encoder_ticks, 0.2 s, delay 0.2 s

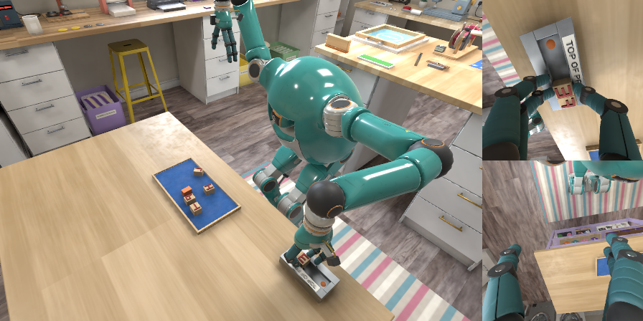R joints 49 144 28 109 -25 103 138, 292 -230 303, 0 0 -100, 0 100 0, 126, tips 0 -75 146, 12 74 147, -12 74 147. L joints 114 109 -80 94 -75 90 -1, 468 506 49, -2 1 -100, 98 -22 -2, 30, tips 0 24 145, 12 -28 147, -12 -19 146. Torso joints 300. Base. Camera 807 711 686, -41 -63 -66, -85 53 3
2610,3690,2364,3293,1768,3218,3617,126,0,-75,146,12,74,147,-12,74,147,3341,3284,1137,3119,1190,3074,2042,30,0,24,145,12,-28,147,-12,-19,146,300,0,0,2048

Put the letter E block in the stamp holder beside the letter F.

2609,3691,2364,3292,1768,3218,3616,126,0,-75,146,12,74,147,-12,74,147,3341,3283,1138,3117,1190,3076,2040,34,0,26,146,12,-31,147,-12,-23,148,300,0,0,2048
